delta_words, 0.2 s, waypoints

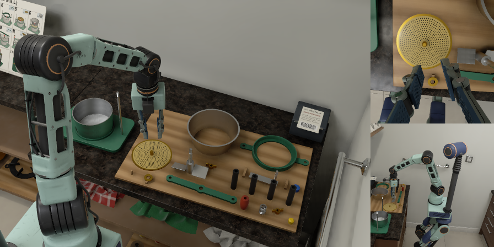R -79 1042 999, 5 100 1, 100 -5 2, 32. Base. Camera 2013, 2 71 71, 100 -2 0

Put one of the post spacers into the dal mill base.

R right 50 up 3 near 22 cw 4 B500500500
